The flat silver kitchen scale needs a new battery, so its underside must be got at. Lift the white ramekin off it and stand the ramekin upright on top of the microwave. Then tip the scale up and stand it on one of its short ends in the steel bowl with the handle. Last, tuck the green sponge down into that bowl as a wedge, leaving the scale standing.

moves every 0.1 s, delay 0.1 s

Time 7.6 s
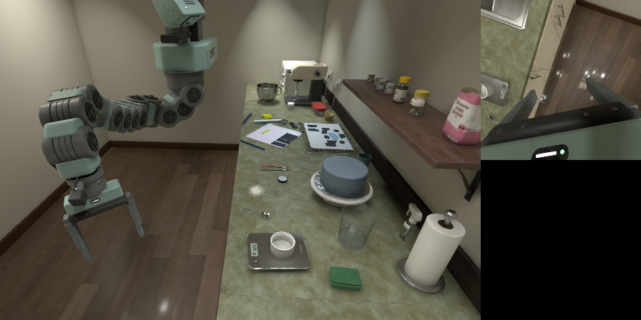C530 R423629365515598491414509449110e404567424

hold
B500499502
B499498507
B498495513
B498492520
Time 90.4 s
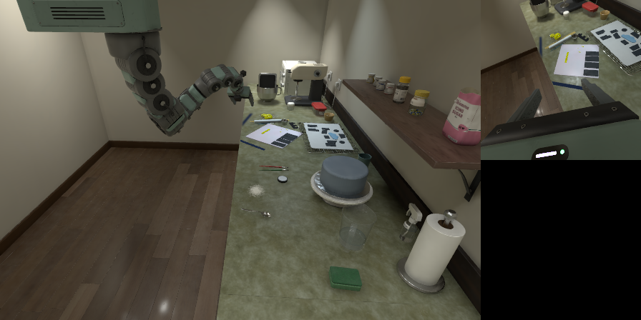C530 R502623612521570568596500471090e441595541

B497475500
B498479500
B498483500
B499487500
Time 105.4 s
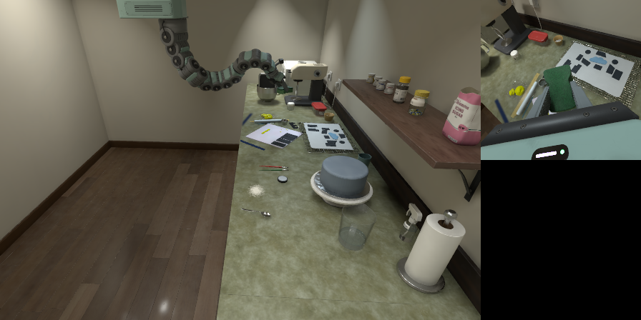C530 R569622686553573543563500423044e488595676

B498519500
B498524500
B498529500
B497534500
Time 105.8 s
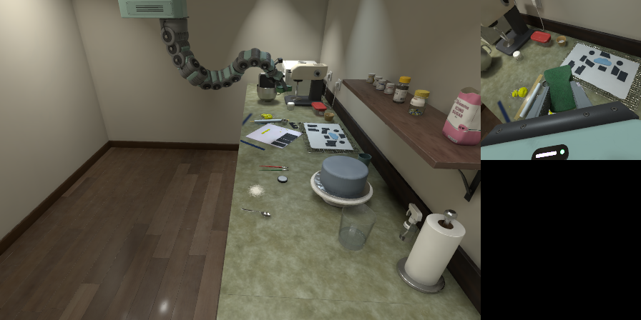C530 R569622696553573543563500423044e488595686

B496539500
B496544500
B496548500
B495551499
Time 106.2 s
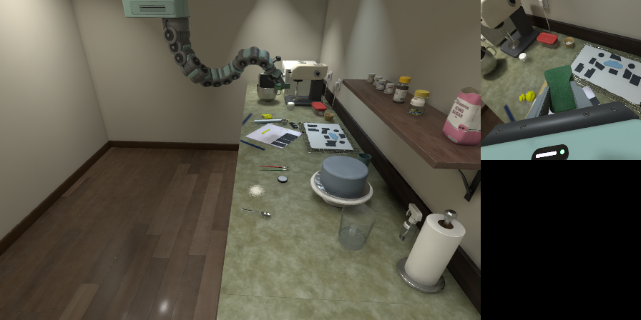C530 R568622713553573543563500423044e487595705

B495555499
B495559500
B494561500
B494564500
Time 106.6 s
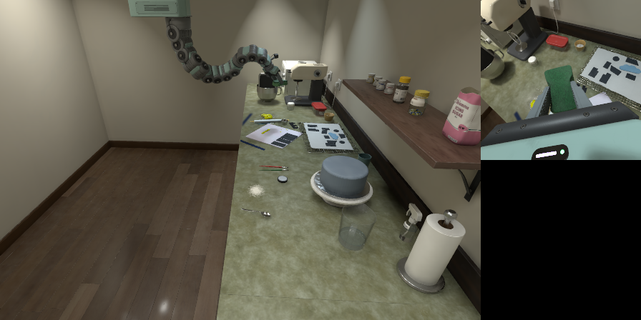C530 R567622738553573543563500422044e486595731

B494566500
B493568500
B493570500
B494571500
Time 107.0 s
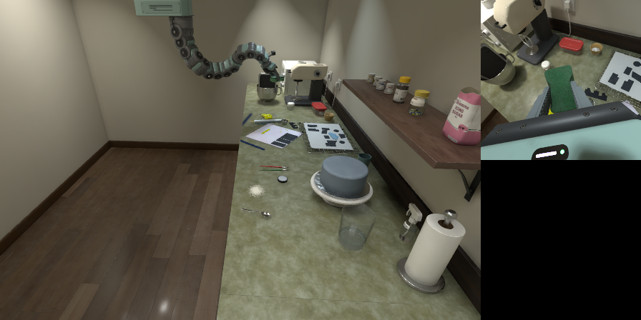C530 R565622768553573543563500422044e484595762

B494571499
B493571499
B493572500
B493571500
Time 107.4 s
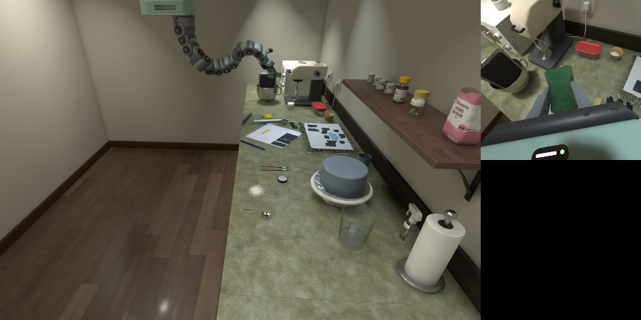C530 R564622804553573543563500422044e483595794

B494570500
B494568500
B494566500
B494564500
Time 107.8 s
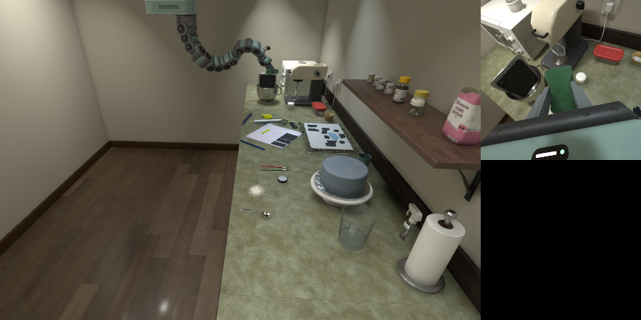C530 R562622835553573543563500422044e482595825

B494562500
B494559500
B495556499
B496552499
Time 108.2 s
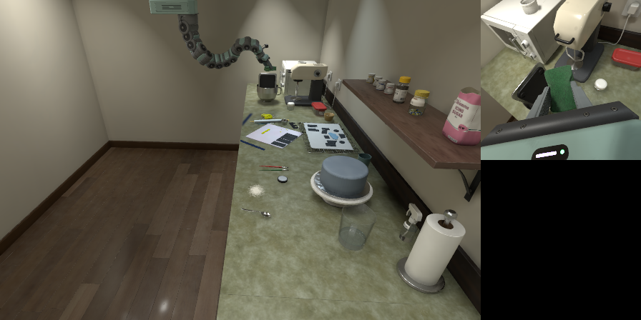C530 R561622859553573543563500422044e480595852

B496548500
B496543500
B496539500
B496534500
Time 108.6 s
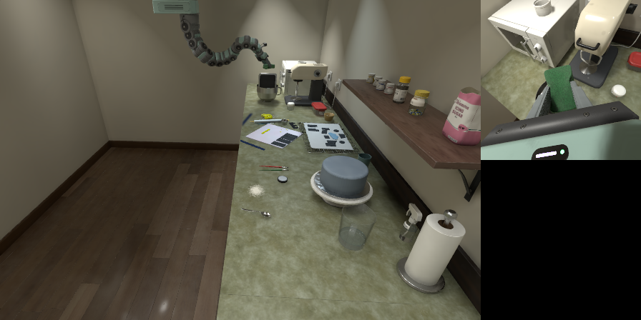C530 R561622882553573543563500422044e480595871

B497530500
B498525500
B498519500
B499514500
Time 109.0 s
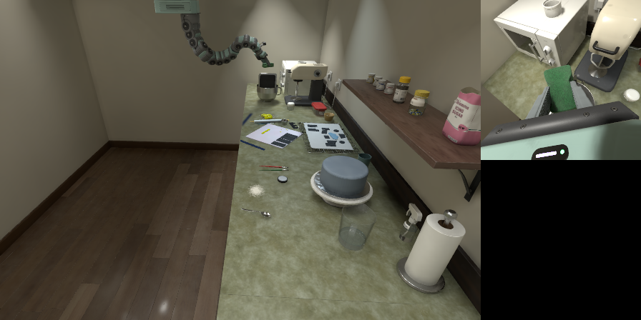C530 R560622892553573543563500422044e479595883

B499509500
B500504500
B505508500
B514520500
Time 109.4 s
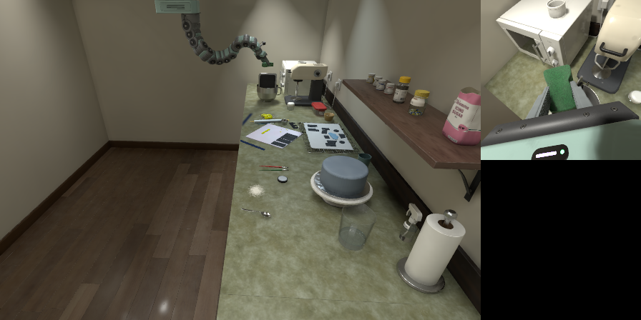C530 R560622895553573543563500422044e480595886

B521533500
B525540500
B525540500
B521533500
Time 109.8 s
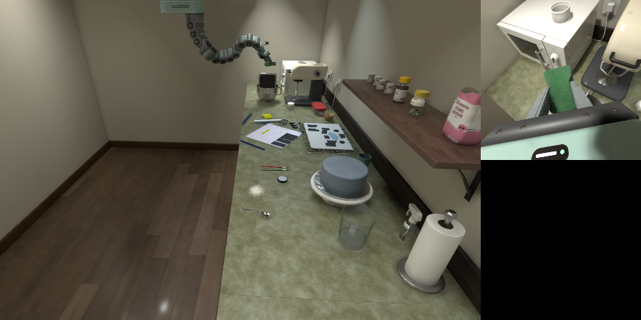C530 R572622912553573543563500422044e491595902

B514521500
hold
hold
hold
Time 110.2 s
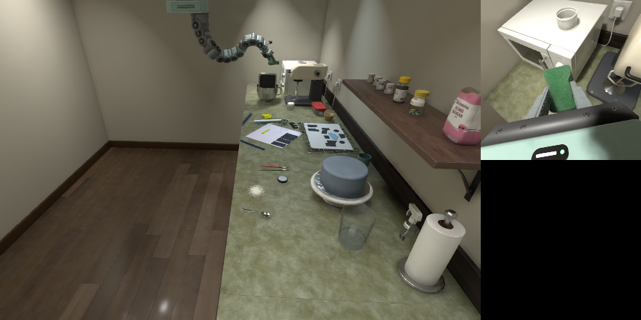C530 R576622917553573543563500422044e495595907

hold
hold
hold
R499501499497499500500e500496505
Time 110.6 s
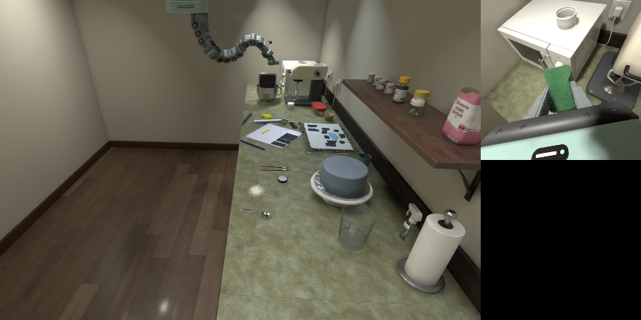C530 R575622917553573543563500422044e495595907

R497502498493497500500e500489512
R496503497489495501500e501485516
R495505495485495501500e501487518
R494505495483494501500e501489520
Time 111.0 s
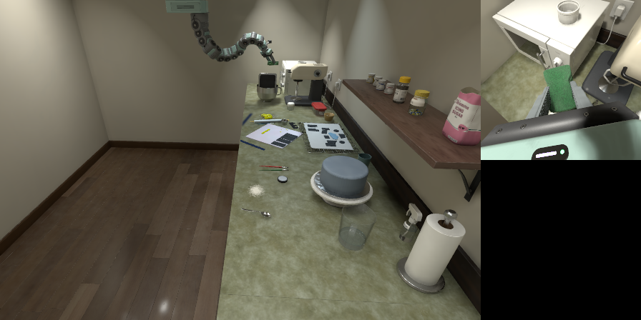C530 R574623915551579534567488427044e495590913

R493506495483494502500
R494505494483494502500
R495504493482494501500
R495503493482494501500
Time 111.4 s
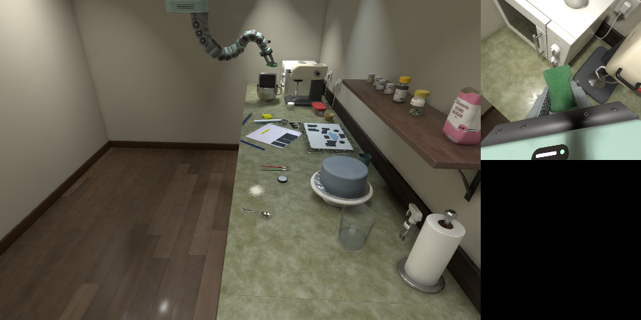C530 R571626913546587515575471441044e495589920

R494503494483494501500
R495504493483494501500
R495504494482494502500
R494505493482493502500
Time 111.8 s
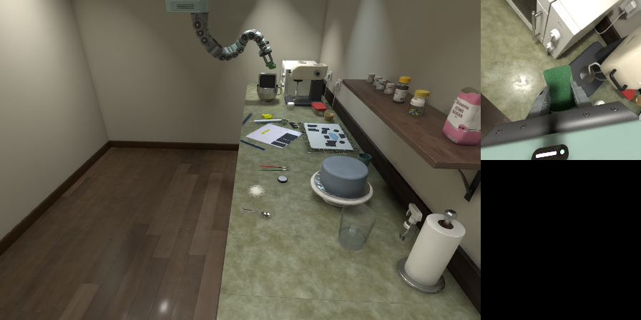C530 R569627910544590499580461455044e494590928

R494507494483493503500e488491524
R494513493484493506500
R494514495485492509500
R494520494487493511500
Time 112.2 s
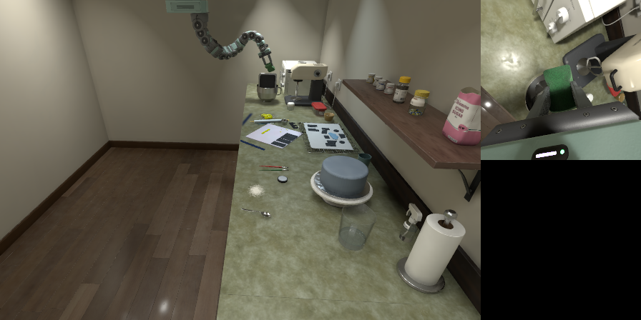C530 R566633907536592481589461476044e493589935

R494526495489494513500e508501494
R495528496491494514500
R495527496493493514500
R495525495494494514500
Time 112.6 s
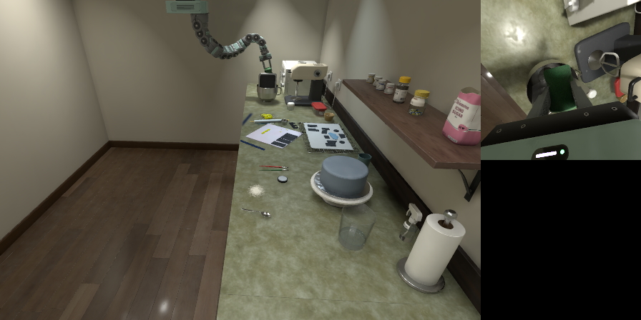C530 R564644905520594472596475487044e498591931

R496524495494495513500
R497519497496496510500
R497513497498498507500
R499505500499499504500
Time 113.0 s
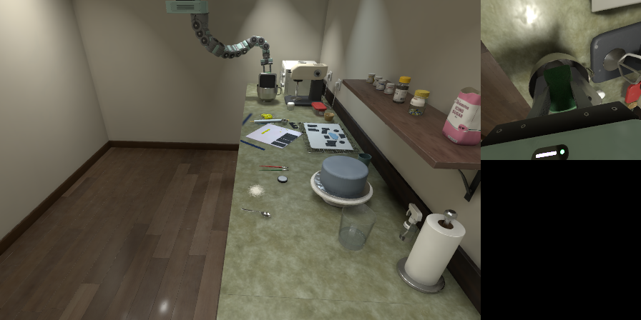C530 R562652904507594465599490494044e504592926

R500501500
hold
hold
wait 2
R499500500
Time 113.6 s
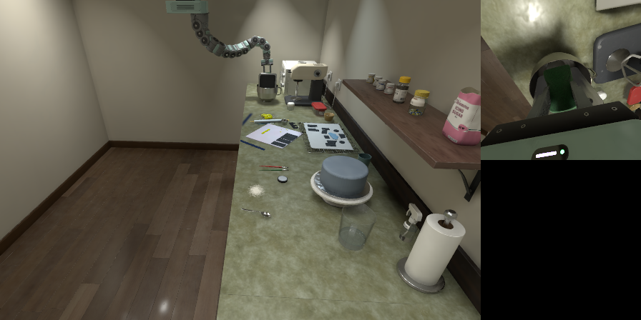C530 R563652904506594465599491494044e505591925

hold
hold
R500500499
hold
hold
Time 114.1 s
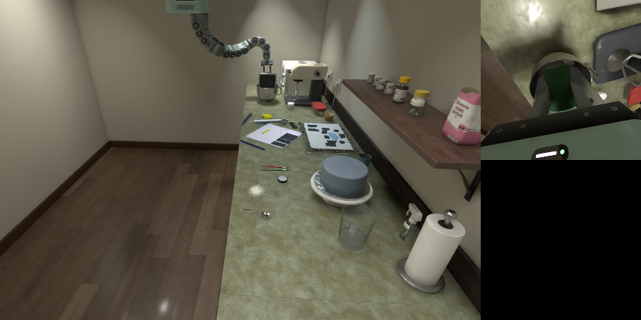C530 R562652903506594465599491494044e504592925

R500509499501500502500
R500519497502500504500
R500527495503500505500e511500476
R500531495503499505500e512499473
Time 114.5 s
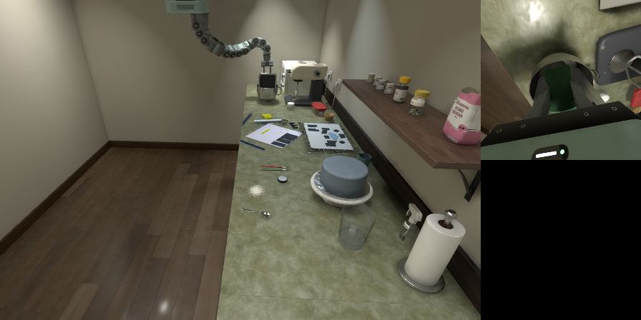C530 R562658903502594467600496494044e508592920

R501531495502499503500e509501477
R500530496502500501500e504506483
R501529496
R500528496
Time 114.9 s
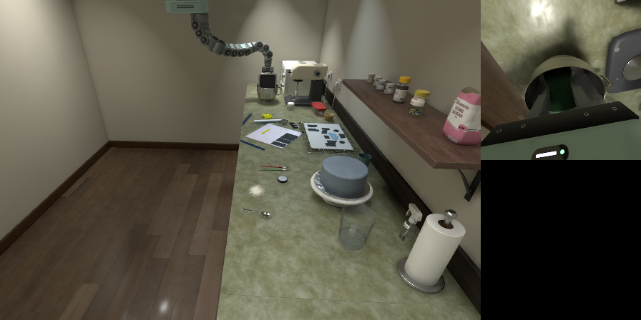C530 R562671900498595468600501494044e511595913

R501523497
R501519498
R501516500
R500515499
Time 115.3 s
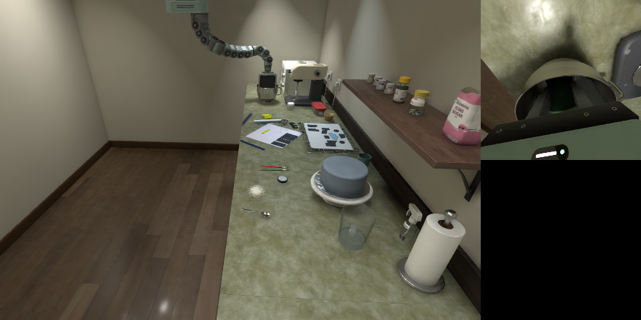C530 R562681899498595469600500494044e511599911

R500513498
R500512500
R501507500
hold
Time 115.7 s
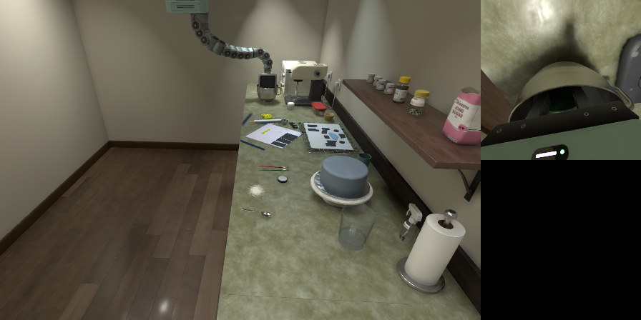C530 R562686899498595469600500494044e512601911

R500500499
hold
R500500500500500500524
R500500500
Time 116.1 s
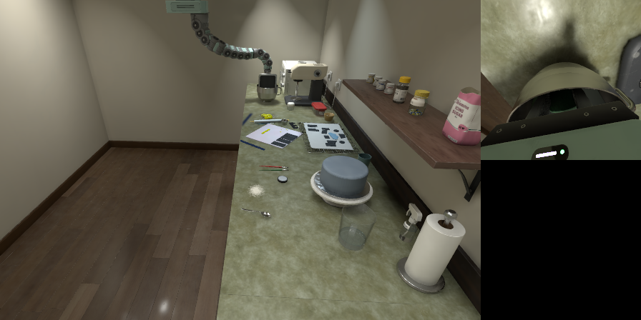C530 R562686898498595469600500494044e511601911

hold
hold
hold
hold
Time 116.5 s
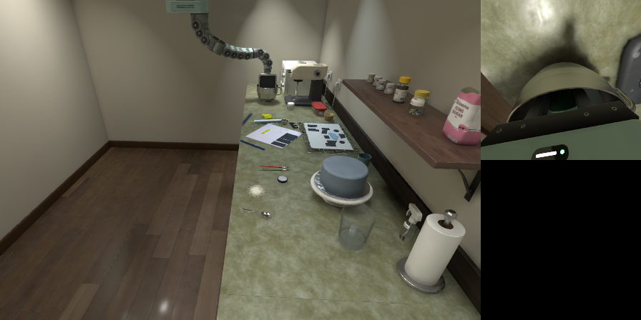C530 R562686898498595469600500494058e511601911

hold
hold
R500498500
R500491501
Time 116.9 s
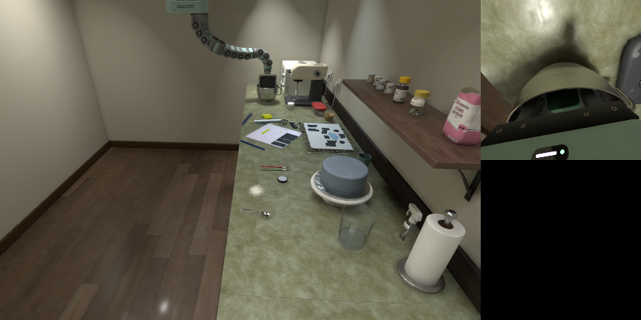C530 R562686898498595469600500494068e511601911

R500482503e498490501
R500476504
R501473504
R500473506499500499500
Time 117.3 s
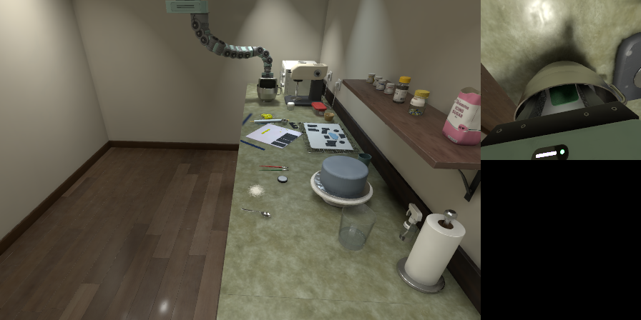C530 R562678899499595470600499495068e510597912

R500470505499500498500
R500464509498500496500
R500457511497500494540
R500455515498501491540e479489532
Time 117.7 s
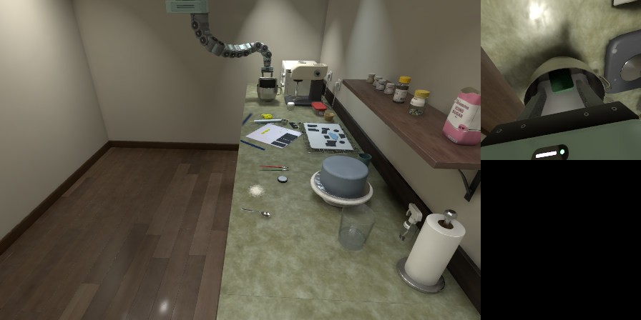C530 R562664902504595468600494495068e504592919

R500457515500503488540e476496540
R500462516501505486540e475503545
R498467516502506485532e475505543
R499468516502506484500e476502537
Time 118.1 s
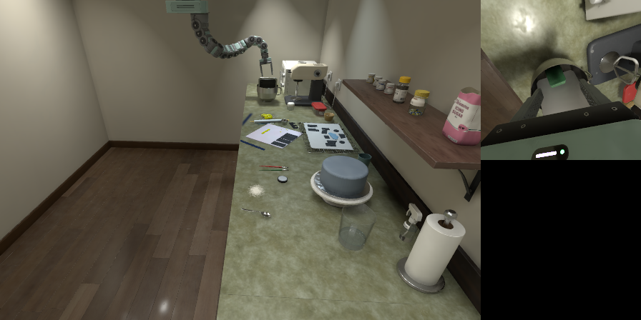C530 R562647909520593470597476489092e494592936

R499470516502506484500
R500471516502506484500
R501471514502506485500
R500477511501505488500
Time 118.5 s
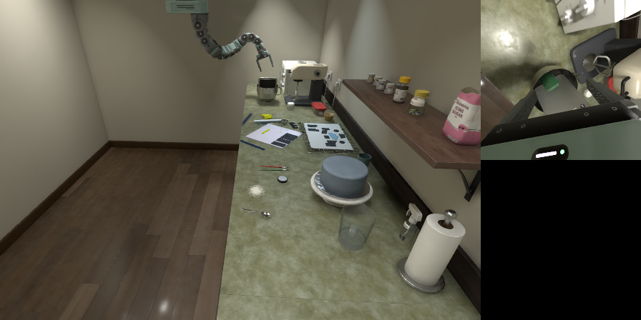C530 R562632916540587472586454478110e483590947

R500483509501503492500
R501490505500501495500
Re501506503
hold
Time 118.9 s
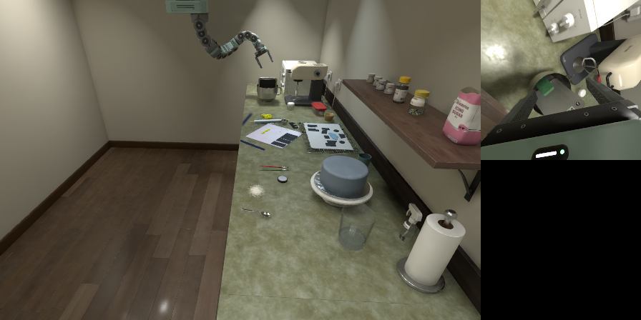C530 R562628918546584472581447475110e480590951

hold
hold
B493500500
B480500500
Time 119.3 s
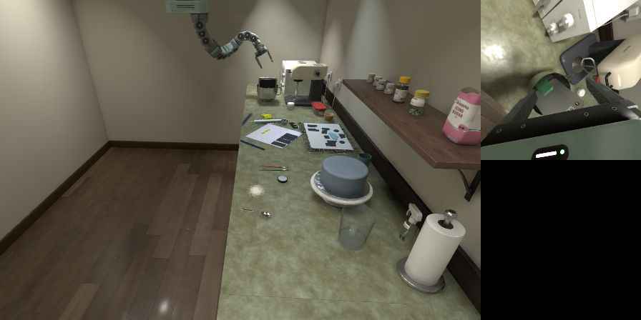C530 R562628918546584472581447475110e479591951

B469500500
B469500500
B480500500
hold
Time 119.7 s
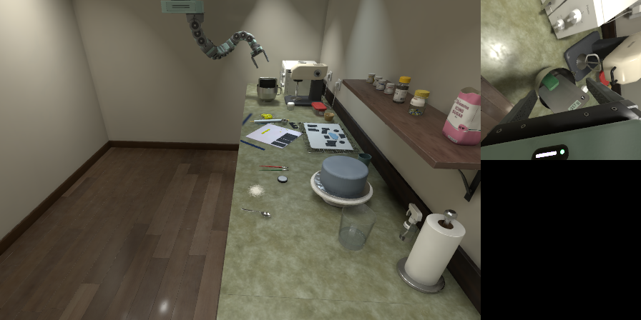C530 R549628919546584472581447475110e467591951

hold
hold
hold
hold
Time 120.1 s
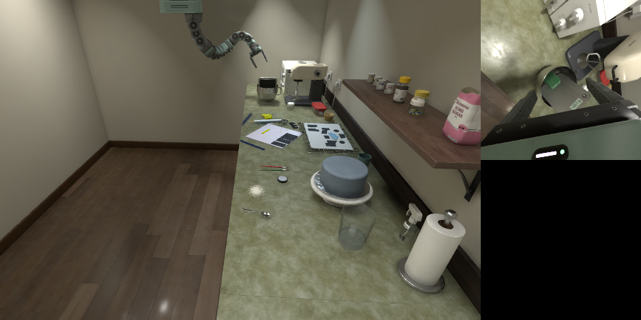C530 R549628919546584472581447475110e468591951

hold
R504500500499496500460
R508500500497492501460
R513501501495488502460
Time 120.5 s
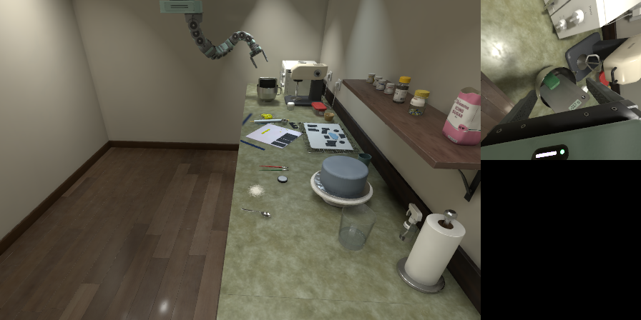C530 R551628919548584473583447484110e468591950

R517501501494485502500
R519501501493483502460
R518501501493482502463
R517501500494482502500
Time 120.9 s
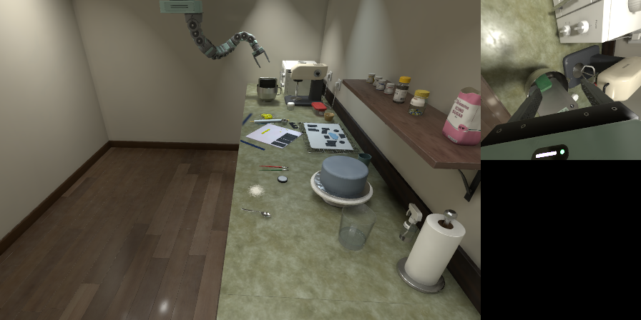C530 R558628920550583475586450507079e472591946

R517501498494482503500e514503486
R516500496493483504500
R515500495493483504500
R513503494493483505500
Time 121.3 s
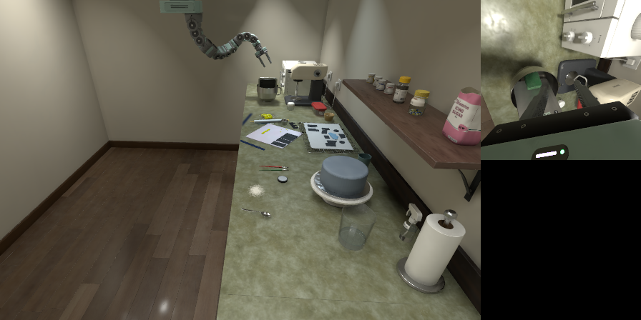C530 R565628918552583480584456534060e478591940

R512503493493483505500
R511502491494483506500
R510502489495483507500
R509501487495483507500
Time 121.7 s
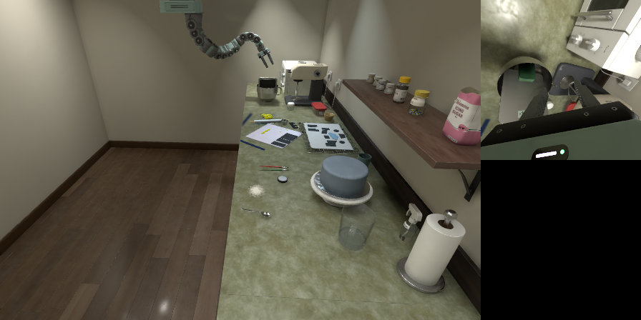C530 R570630914548586484575468558060e485589931

R508501486495483507500
R506502484496483508500
R505503482496483509500
R503502479497483509500
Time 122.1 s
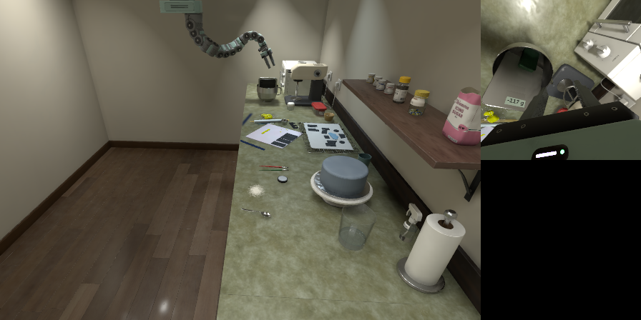C530 R573631907540591489559483579060e492584919

R501503477499484510500e515483454
R498505475500484510500e514482450
R497502472501484510500e514479446
R494503472504484511500e515476439
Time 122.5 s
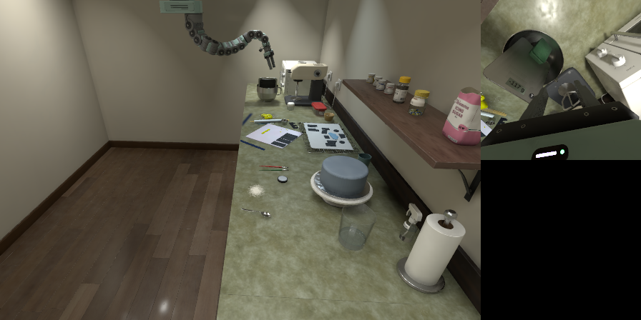C530 R573632897530595496543491590060e499577899

R492503468505484511500e512471435
R488504467507485510500e510472436
R486504466510486509500e508473437
R485504466513487508500e506478442
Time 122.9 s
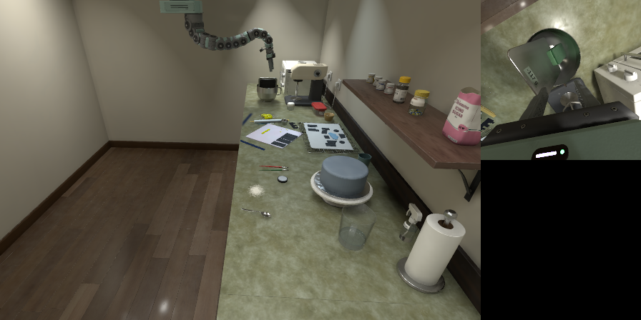C530 R568635884514599509523488596060e503566873

R485504465515488506500e504483445
R485508468516490503500e499488450
R486510471515493502500e500494455
R490508479512495500500e499498468
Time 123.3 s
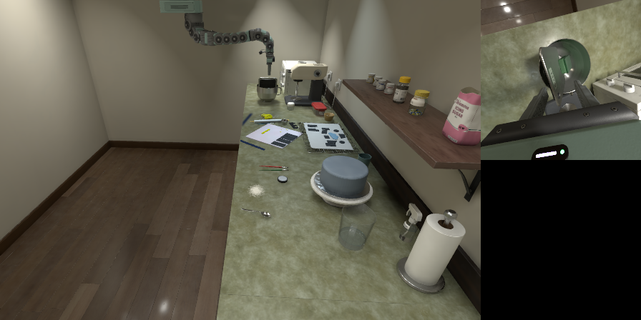C530 R561638869505594532511467594060e503561851

R495504486508497499500e500498480
R497503492504498500500e502499492
hold
R499501501
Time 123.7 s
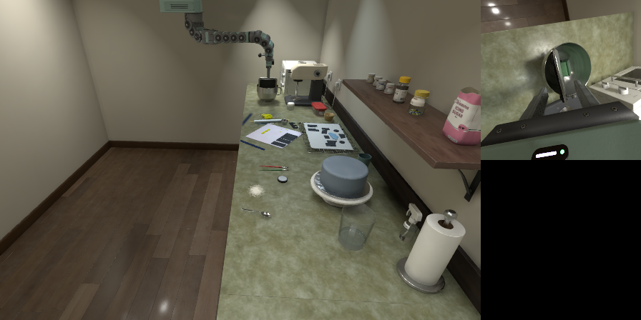C530 R560640866505591540507460591060e504561846

hold
hold
R499509504
R498519508
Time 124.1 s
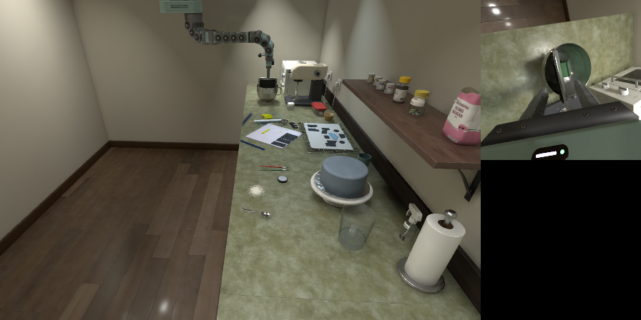C530 R560641866505592540507460591060e504561846

R497526511500501501500
R499526512
R501524511
R501522509
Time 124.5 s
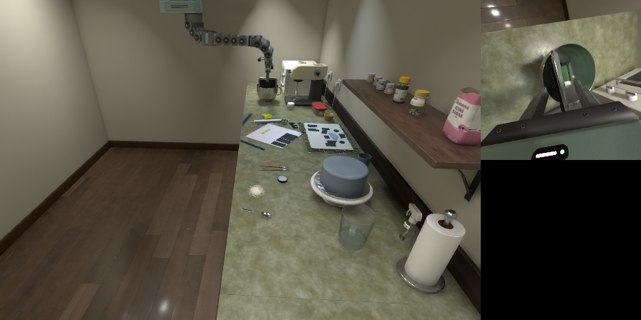C530 R559652871504592540508460591060e504568850

R501519508
R501516507
R501510505
hold
